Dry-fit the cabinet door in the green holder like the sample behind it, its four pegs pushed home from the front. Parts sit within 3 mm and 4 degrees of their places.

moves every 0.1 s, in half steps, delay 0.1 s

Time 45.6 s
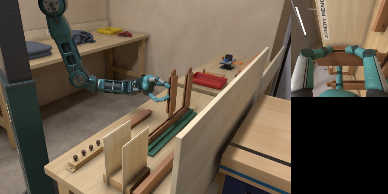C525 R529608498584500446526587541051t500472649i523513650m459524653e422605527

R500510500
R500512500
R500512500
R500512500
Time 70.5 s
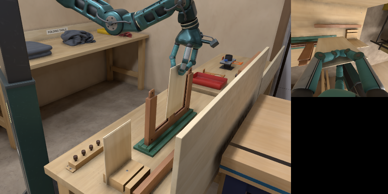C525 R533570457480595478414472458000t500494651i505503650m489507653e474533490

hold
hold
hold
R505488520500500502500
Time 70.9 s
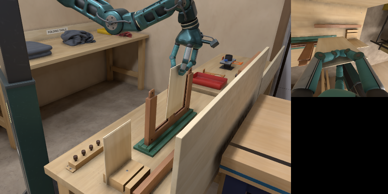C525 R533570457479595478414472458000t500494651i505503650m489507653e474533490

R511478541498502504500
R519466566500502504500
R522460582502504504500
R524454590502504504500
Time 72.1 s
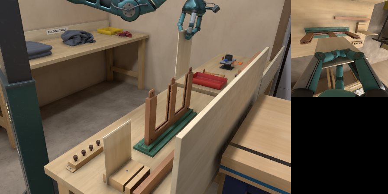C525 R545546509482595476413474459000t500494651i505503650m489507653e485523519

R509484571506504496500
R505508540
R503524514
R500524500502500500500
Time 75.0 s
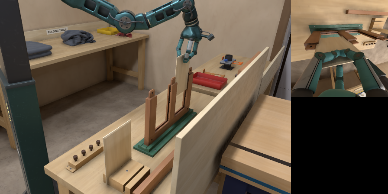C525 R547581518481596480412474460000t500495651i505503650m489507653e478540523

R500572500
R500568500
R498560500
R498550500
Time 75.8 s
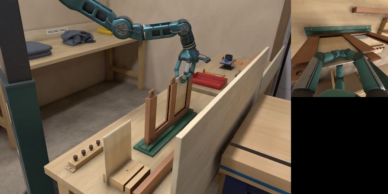C525 R547603518481596480412475460000t500495651i505503650m489507653e476544523

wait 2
R500502502
hold
Rt500525482i471483473m537479467
Rt500515489i479488483m528484478
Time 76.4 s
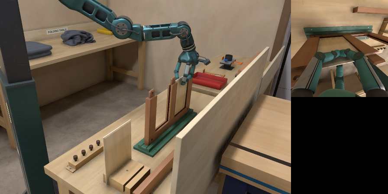C525 R547605518482596480412475460000t500494651i506503650m488507653e476544523

R500500500t500497498i499499497m508495493
Rt500483501i514508502m492504499
R500494500t500482502i515509503m490506500
R500476500t500484503i516509504m489506501
R498454498t500493502i509505502m493504501
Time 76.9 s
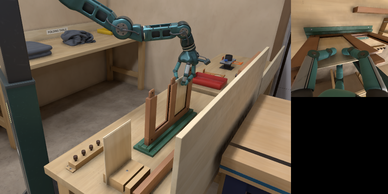C525 R547603518482596480412475460028t500477652i518511652m480511652e476544523

R495428492504500502500t500499500i503502500m498501500
R490416477508500507500
R476430444517500511500m501499500
R460456411527500516500
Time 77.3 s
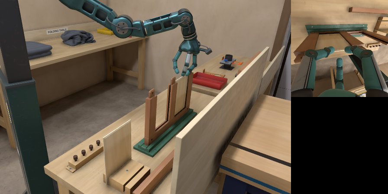C525 R544588513478597486413474458033t500476652i521512652m478513653e477541518

R449474394533502514500
R447480394531504510500
R443484398526506506500
R441488402522508504500
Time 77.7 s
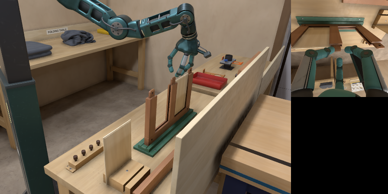C525 R533583492471595507414477455032t500476652i521512652m479512653e474541500

R439494403518510501500
R437500403514510499500
R435504403512510497500
R433508405509508493500
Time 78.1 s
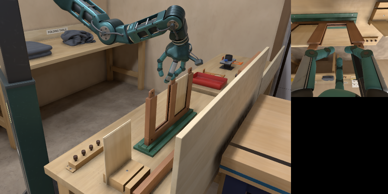C525 R520583472473594520411483458032t500476652i521512652m479512653e465543486

R430512407507506490500
R428516409505504486500
R428516411503502484500
R428518411499500482500
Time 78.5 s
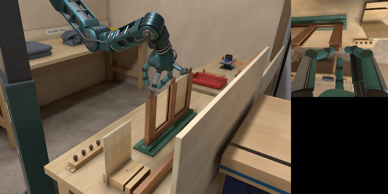C525 R505586452483595525408494461032t500476652i521512652m479512653e453548475

R428518413498500478500
R426520412498498476500
R426520412498498474500
R428520415496498472500
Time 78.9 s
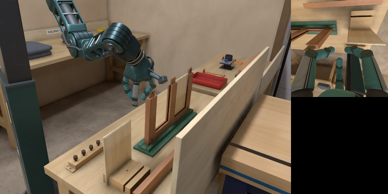C525 R490590434500597523409510460032t500476652i521512652m479512653e440551467

R433528425494498472500
R444536440494500475500
R468542466
R489540489498500496500
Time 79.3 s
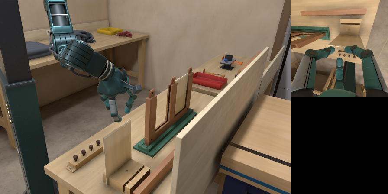C525 R479597421516597520412523459032t500476652i521512652m479512653e429553463

R502526500
hold
hold
hold
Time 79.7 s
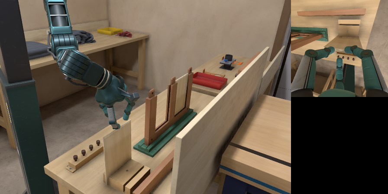C525 R480600421516597520412523459032t500476652i521512652m479512653e429553463

hold
hold
R500520502
R500540502
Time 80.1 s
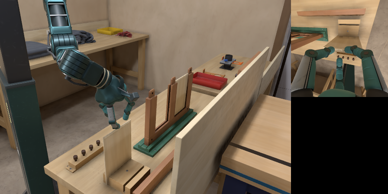C525 R480601421516597520412523459032t500476652i521512652m479512653e429553463

R500556502
R500558500
R500550500
R500538500
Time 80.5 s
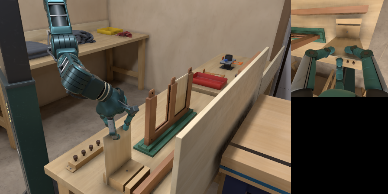C525 R480613421516597520412523459032t500476652i521512652m479512653e429553463

R500520500
hold
R498500500
hold
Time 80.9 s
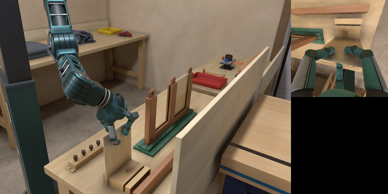C525 R480615421516597520412523459032t500476652i521512652m479512653e429552462

hold
hold
Rt500504500i496498500m505497500
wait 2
Rt500504500i496498500m505497499
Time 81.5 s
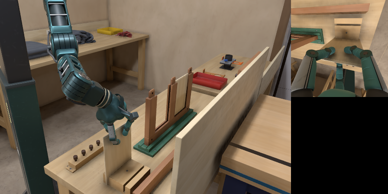C525 R479616421516597520412523459025t500479652i519511652m482510653e429552463

Rt500504500i496498500m505497499
Rt500504500m504497500
Rt500504500i496498500m504498500
Rt500504500i496498500m503498500
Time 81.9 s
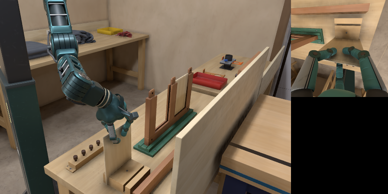C525 R479616421516597520412523459016t500484652i515509652m487507652e429552463

Rt500504500i496498500m504498500
Rt500504500i496498500m501500500
Rt500505500i499500500
Rt500510495i487493492m515492491
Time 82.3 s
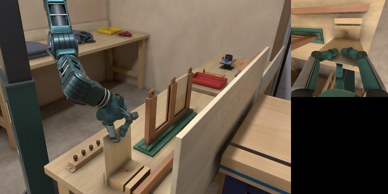C525 R479616421516597520412523459010t500487653i512507653m488507653e429552463

Rt500519488i475486481m529483478
Rt500525481i467481471m538478466
Rt500522484i473485476m538478465
Rt500522484i472484474
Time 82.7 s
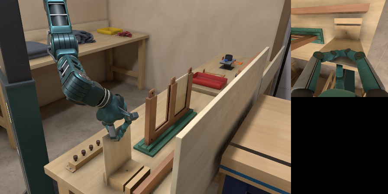C525 R479616421516597520412523459001t500494649i506503649m489507653e429552463

Ri472484475m537479468
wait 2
R500476500
R502450500500502500500
R510422505500504502500
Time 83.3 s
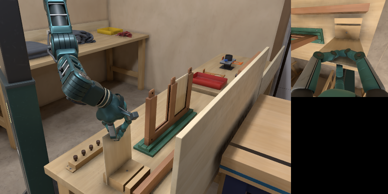C525 R480613421516597520412523459000t500494649i506503649m489507653e429553463

R521408514502506502500
R542408529502512504500
R561420544502516504500
R568426553500512502500
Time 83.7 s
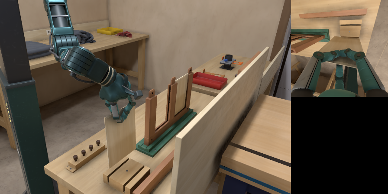C525 R486595425515597519409521465000t500494649i506503649m489507653e433555467

R566424555500508498500
R562424559500502496500
R558424562498496496500
R553424566494492494500
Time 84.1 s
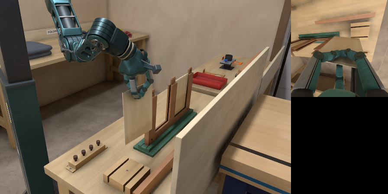C525 R499579437517597518408522469000t500494649i506503649m489507653e440555471

R553426570492488493500
R549430576492486495500
R546430580492486495500
R542432583492488495500
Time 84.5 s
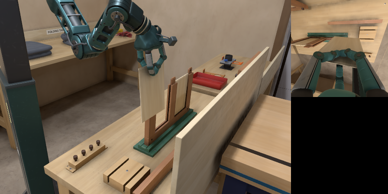C525 R510564452519597514411523460000t500494649i506503649m489507653e449552476

R536434585496490498500
R532432586502494502500
R530434584510498507500
R526442580513504511500
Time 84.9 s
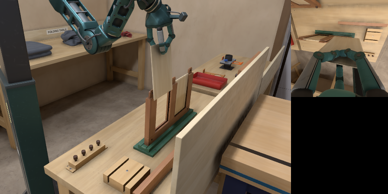C525 R518550470519597513414523454000t500494649i506503649m489507653e459547481

R521458570515506513500
R511492541511504509500t500521485
R503520514
R498524500
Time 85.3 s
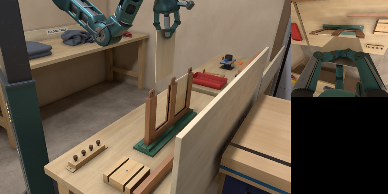C525 R522545482512597521411520459000t500494649i506503649m489507653e464544485

hold
hold
hold
R502510502500498502500
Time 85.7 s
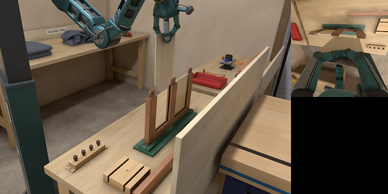C525 R521547481512597522411520459000t500494649i506503649m489507653e463545485

R504520502500496504500
R502526500
R500524500
R498526500
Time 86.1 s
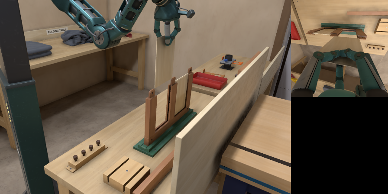C525 R522551482510597522412519457000t500494649i506503649m489507653e462547486

R500524500
R500526500
R500526500
R500524500
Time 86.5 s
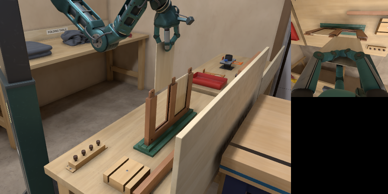C525 R522557482510597522412519457000t500494649i506503649m489507653e460550487

R498520500
R498512500
hold
hold
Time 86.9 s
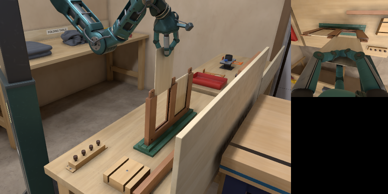C525 R522560481510597522412519457000t500494649i506503649m489507653e459552488

R500520500
R498542500
R498562500
R500568500
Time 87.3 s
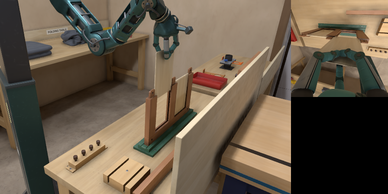C525 R521566481510597522412519457000t500494649i506503649m489507653e456556489

R500572500
R498572502
R498572502
R500572500
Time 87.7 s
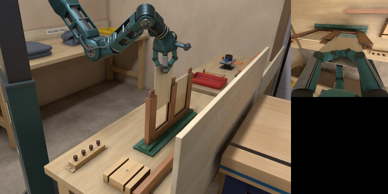C525 R521581482510597522412519457000t500494649i506503649m489507653e451562493

R500572500
R500570500
R500560500
R500548500
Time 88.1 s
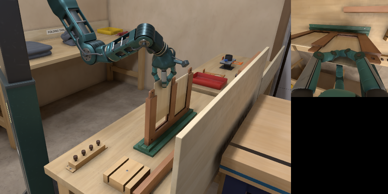C525 R522596481510597522412519457000t500494649i506503649m489507653e448566495

R498536500
R498526500
R500520500
R500516502
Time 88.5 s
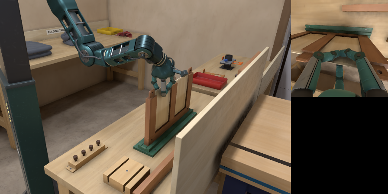C525 R521604481510597522412519457000t500494649i506503649m489507653e446567496

hold
hold
Rm536479468
R500502500t500510492i483490486m525485480
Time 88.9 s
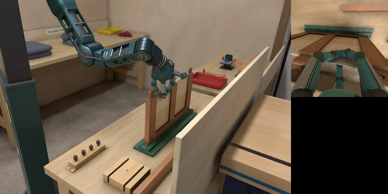C525 R521605482510597522412519457000t500494649i506503649m488507653e446567496

R500500500t500488501i506504499m501499495
R500496500t500476503i524514503m482510499
R500478500t500477504i527515504m479512500
R500454498t500477503i526515504m478513502
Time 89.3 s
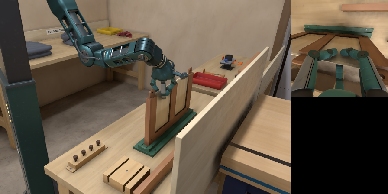C525 R522603482510597522412519457034t500475651i522512651m478513651e446567496

R501430492500504500500t500488501i511506501m490506501
R504418478498506500500i503502501m497501501
R512436445494508500500t500499500i499499500
R518464411492508501500m501499500
